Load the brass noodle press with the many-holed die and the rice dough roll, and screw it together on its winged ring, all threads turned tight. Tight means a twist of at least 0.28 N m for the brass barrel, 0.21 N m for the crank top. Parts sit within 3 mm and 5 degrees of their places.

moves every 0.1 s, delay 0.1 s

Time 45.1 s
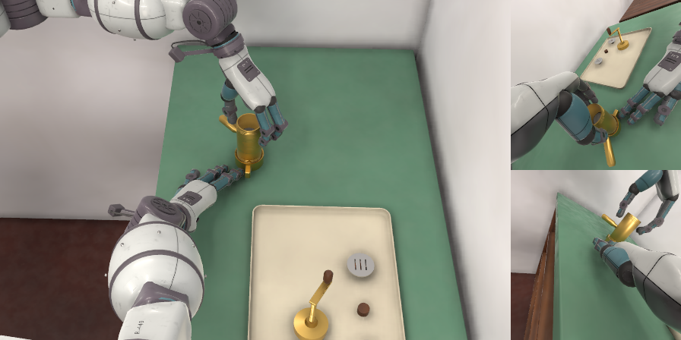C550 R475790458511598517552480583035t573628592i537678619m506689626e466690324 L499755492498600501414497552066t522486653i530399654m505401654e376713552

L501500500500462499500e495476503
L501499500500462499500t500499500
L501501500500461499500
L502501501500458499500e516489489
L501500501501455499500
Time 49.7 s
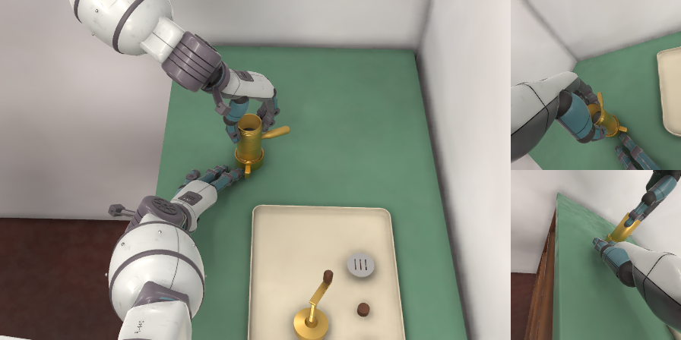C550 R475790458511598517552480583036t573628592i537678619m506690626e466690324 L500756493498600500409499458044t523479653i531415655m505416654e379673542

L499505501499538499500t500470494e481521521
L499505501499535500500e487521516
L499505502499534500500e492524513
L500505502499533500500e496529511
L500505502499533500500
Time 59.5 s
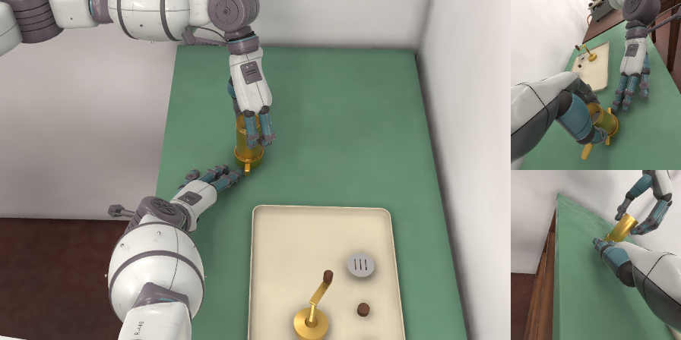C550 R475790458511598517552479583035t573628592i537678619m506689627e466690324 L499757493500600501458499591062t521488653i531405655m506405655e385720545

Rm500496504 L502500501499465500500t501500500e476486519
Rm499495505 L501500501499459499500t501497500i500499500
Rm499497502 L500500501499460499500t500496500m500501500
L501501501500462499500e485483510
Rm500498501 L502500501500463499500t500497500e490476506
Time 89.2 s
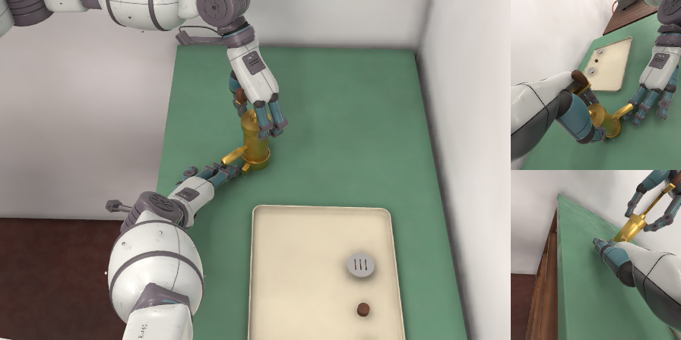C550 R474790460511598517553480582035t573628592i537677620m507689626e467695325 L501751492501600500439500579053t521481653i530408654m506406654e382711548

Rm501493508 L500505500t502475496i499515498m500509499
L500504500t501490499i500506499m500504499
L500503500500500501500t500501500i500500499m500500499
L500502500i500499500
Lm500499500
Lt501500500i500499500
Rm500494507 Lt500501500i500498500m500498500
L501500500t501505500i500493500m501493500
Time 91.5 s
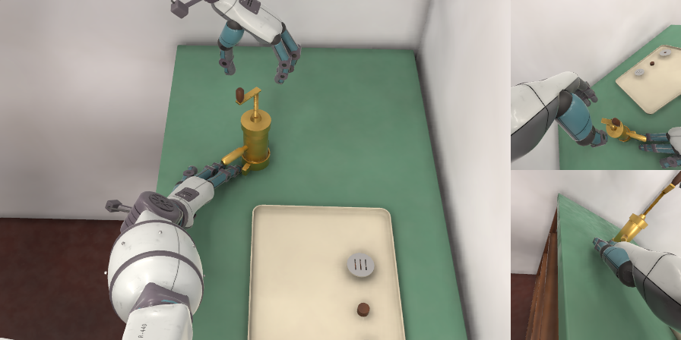C550 R474790460511598517553480583035t573628592i537677620m506690626e467695325 L502716493499600500400499500075t521490653i530395654m506394654e377680547

Rm501494507 L502502501501453500500
L501502501501451500500e523476473
L501502501501449500500
Rm501494506 L500501502502448500500e533483463
Rm501495506 L500502502502448501500
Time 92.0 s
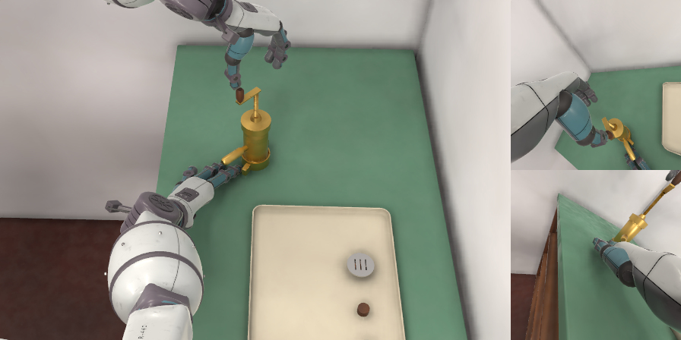C550 R474790460511598517553480583035t573628592i537677620m506690626e467695324 L502716494501600498437499422075t521490653i530395654m506394654e389671533

Rm501494506 L500502501501448501500e536489456
L500503501501448501500e532479450
Rm501495505 L499502501501449502500e529473445
Rm500494506 L499501500501450502500e526475443
L499508500501458501500e521481450
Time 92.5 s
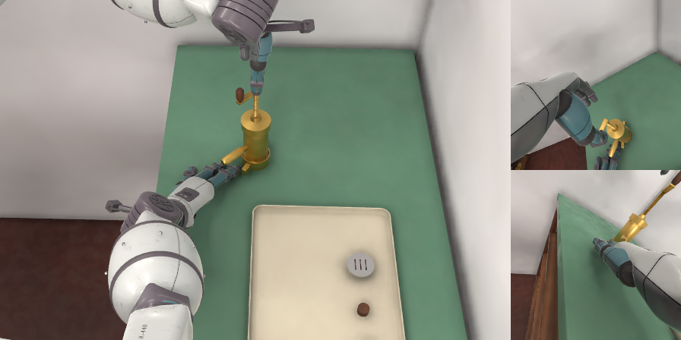C550 R474790460511598517553480583035t573628592i537677620m507690625e467695325 L501716494501600499525499403075t521490653i530395654m506394654e404661509

L500524501501476501500e513496473
L500540502501492501500e508512496
L501548503e507519506
L501548502e507520507
Rm501493508 L501544500e506519506
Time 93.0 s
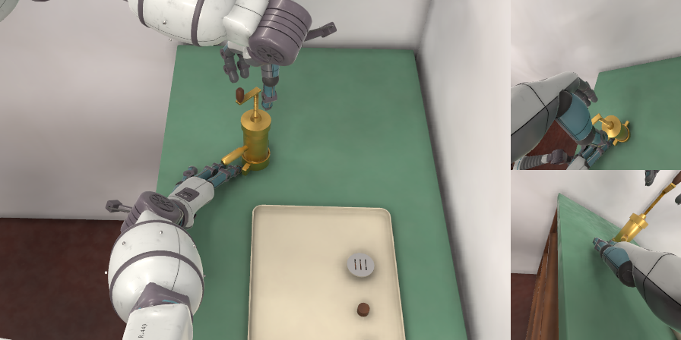C550 R474790460511598516553480583035t573628592i537677620m506690625e467695325 L501733495500600500553500415075t521490653i530395654m506394654e409665504

L500540499e504518506
L500534500e504515504
L500526501e503512503
L501513501e502504500
Le500500500
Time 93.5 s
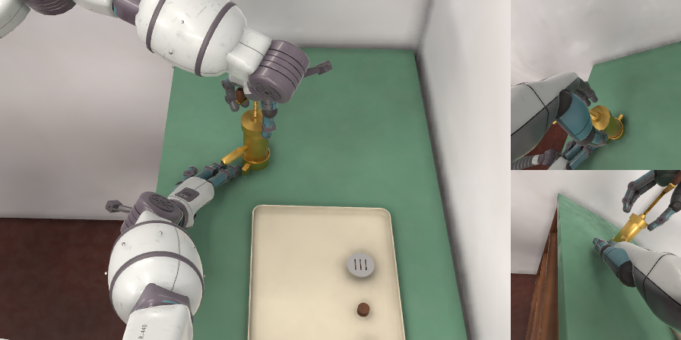C550 R474790460511598517553480583035t573628592i537677620m506690626e467695324 L501750495500600500553500415075t521490653i530395654m506394654e411672506

hold
hold
L504501499t500495500i500504500m500503500
L508501497t500493500i500506500m500505500
hold
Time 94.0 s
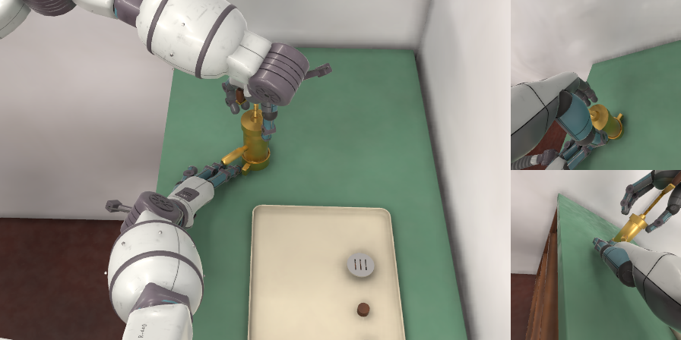C550 R474790460511598517553480583035t573628592i537677620m506689626e467695325 L502750494500600500553500415071t521487653i530397654m506396654e412673504

Rm501494507 L503500499t500495500i500505500m500505500
Lt500496500i500505500m500505500
Rm500494507 Lt500496500i500505500m500505500
Rm500494506 Lt500497500i500504500m500505500
Rm500495505 Lt500501500i500499500m500504500
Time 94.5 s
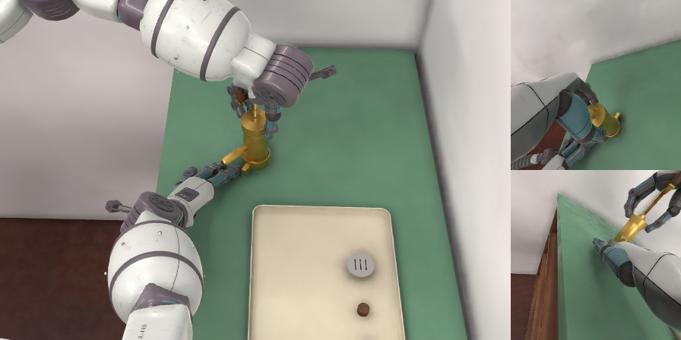C550 R474790460511598517553480583035t573628592i537677620m506689626e467695324 L503750494500600500553500415056t521481653i530404654m506404654e412673504

Lt500496500i500502500m500501500
Rm500494506 Lt501485498i500510499m500503499
L501504500t502474495i500517497m500507498
L501506500500503500500t502472495i500518497m501509498
Rm501494507 L501506500500521500500t502472495i499519497m501510498
L501506500500541500500e479483525
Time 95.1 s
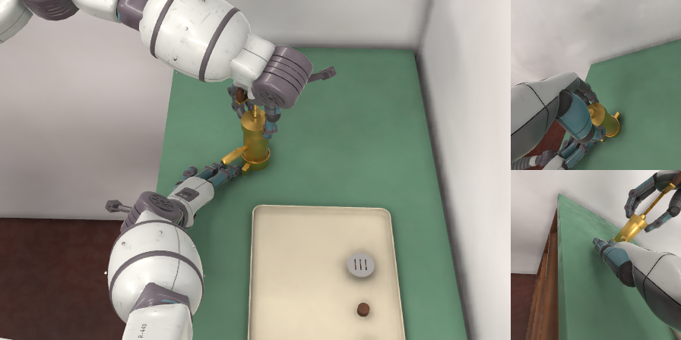C550 R474790460511598516553480583035t573628592i537677620m506690625e467694325 L503751494500600500543500410053t521478653i530406654m506405654e411672506

L501506500500551500500e471482534
L501506499500553500500t503472494e468493542
L501506499500553500500e465505549
L501506499499553500500e462507549
L501506499499553500500e462508545
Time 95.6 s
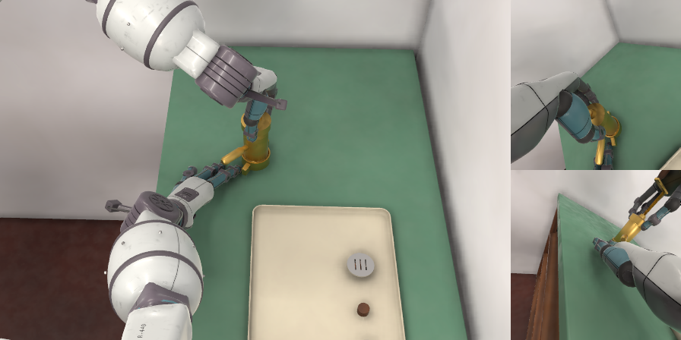C550 R474790460511598516553480583035t573628592i537677620m506690625e467695325 L503751493500600501452500412053t520479653i530407654m505405654e394668526

Rm501493507 L500506499499553500500e462510542
L500505499499551500500e465517539
L500505499499548499500e470519533
L500506499499543499500e475520527
L499505499499538500500e483520520
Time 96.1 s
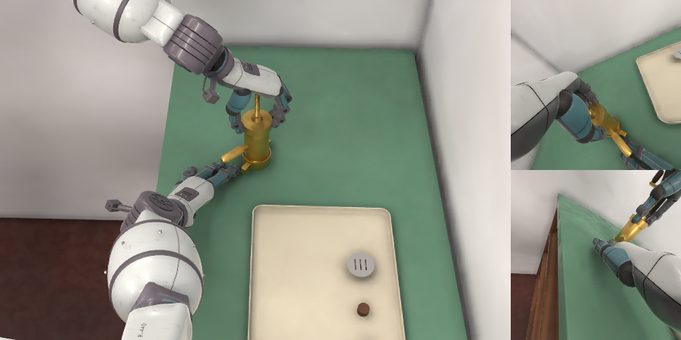C550 R474790460511598517553480583035t573628592i537677620m506689626e467695325 L503751492500600501402500481053t521479653i530406654m505405654e379675543

L499505499499535500500e489523516
L500505499498534500500e494527513
Rm501494507 L499505500498534500500
L499505499499534500500e503544508
L500505499499534501500e509555505
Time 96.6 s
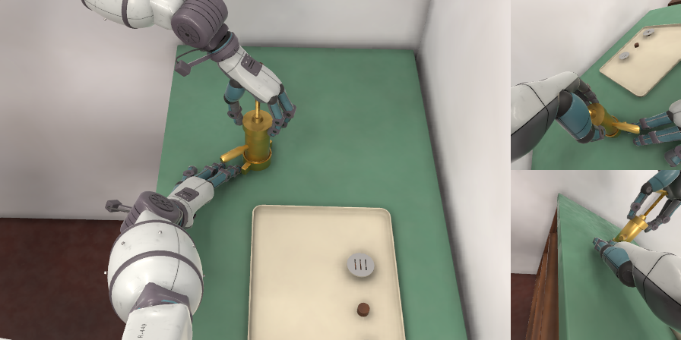C550 R474790460511598517553480583035t573628592i537677620m506690626e467695325 L502751492501600501409500542053t521479653i530406654m505405654e376689550

L499505500499536501500t504472494e515563499
L499505501500538501500e522562490
L499505501500528501500e519544488
L500506500499513501500
L499505499
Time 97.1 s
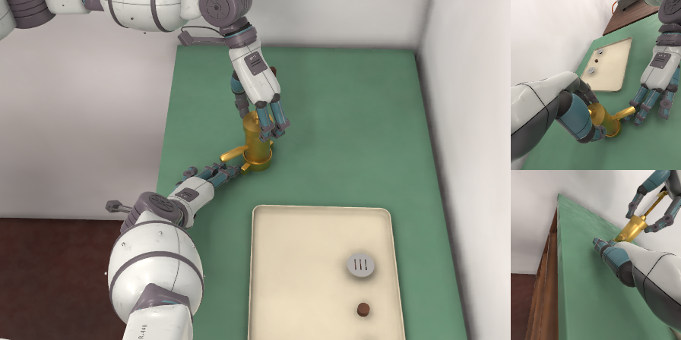C550 R474790460511598517553480583035t573628592i537677620m507689626e467695324 L502751492501600500441501580053t522478653i530406655m505405654e383713547

L499505499500501501500
hold
Rm500494507 Lt503475495i500517497
L500504500t501489499i500508499m500504499
L500502500t500501500i499500500m500499500
Rm500495506 Li500499500
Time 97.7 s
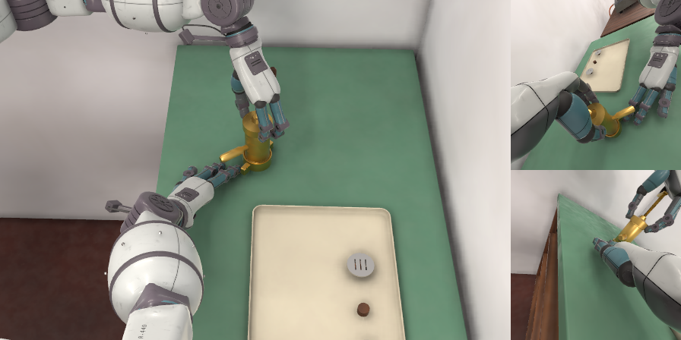C550 R474790460511598517553480583035t573628592i537677620m506690626e467695324 L502751492500600500441501581056t521480653i530405655m505404654e384713547

Rm500495505 L500502500m500499500
Lt501500500i500499500
L500500500t500501500i500498500m500498500
Rm500494506 Lt500506500i500494500m500494500
L500498500t500510500i500491500m501490500
L500484500t500508500i500493500m501493500
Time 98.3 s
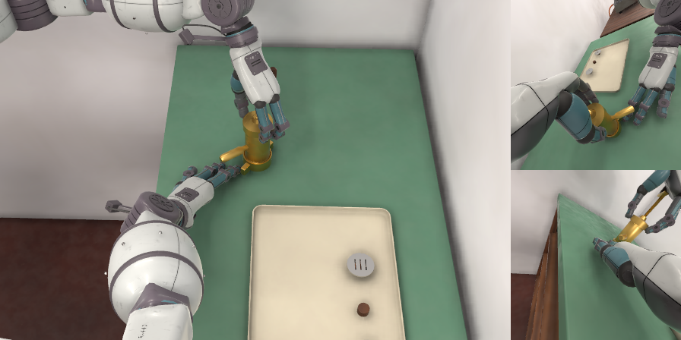C550 R474790460511598517553480583035t573628592i537677620m506690626e467695325 L502751492500600500441500581064t521484653i530400655m505399654e384713547

L500464500t500504500m500498500e503481498
L500449500e505473496
L500444500m500501500e506471494
L500444500t500499500e506473493
Rm500494507 L500446500501499500500e506472492
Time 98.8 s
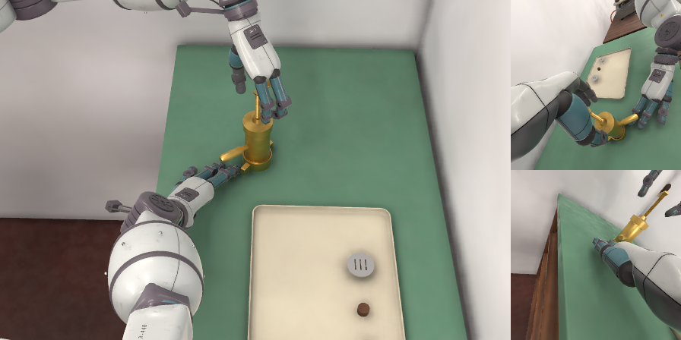C550 R474790460511598517553480583035t573628592i537677620m506690625e467695325 L502729492500600499441501581075t521490653i530395655m506395654e386700545

L501463500501487501500e495469499
L502483500500470500500e481473510
L502499501500460500500e476477513
L501502501499458499500
L502500499500458499500
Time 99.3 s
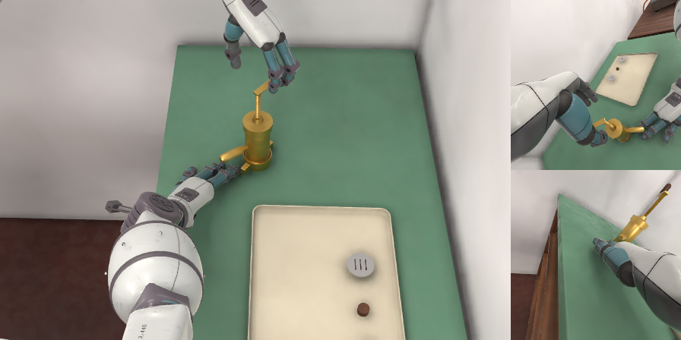C550 R474790460511598517553480583035t573628592i537677620m506690626e467695325 L502716492499600500413499549074t521489653i530395655m506395654e379687547

L502502499500458499500e492474498
L503502499500457499500e500481494
L502502501500456499500e510491490
L502502501501453500500
L503502501501450500500e524480474
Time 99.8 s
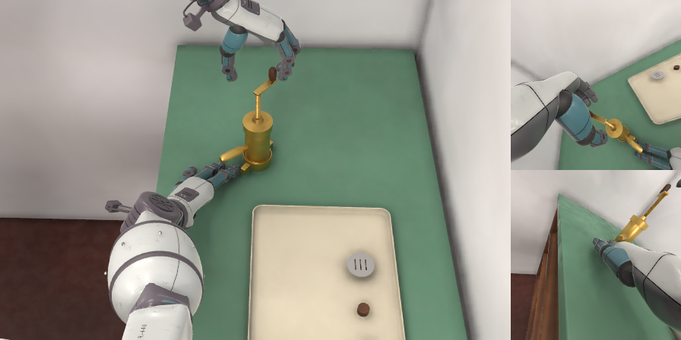C550 R474790460511598517553480583035t573628592i537677620m506690626e467695324 L503716492500600499404499472074t521489653i530395655m506395654e381678543

L503501500501447500500
L502502501501446500500e534481461
L501503502502446501500
L501502503502446501500e537489454
L501503501501445502500e533478446
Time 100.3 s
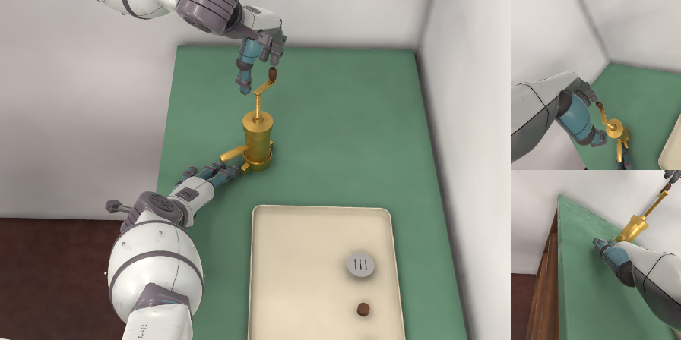C550 R474790460511598517553480583035t573628592i537677620m506690626e467695325 L503716493501600498468499405074t521489653i530395655m506395654e397670524

L500502501501446502500e530474442
L499500501502449502500e526476441
L499502502501453502500e523476439
L500512502501466501500e516487456
L501528501501484500500e510503483
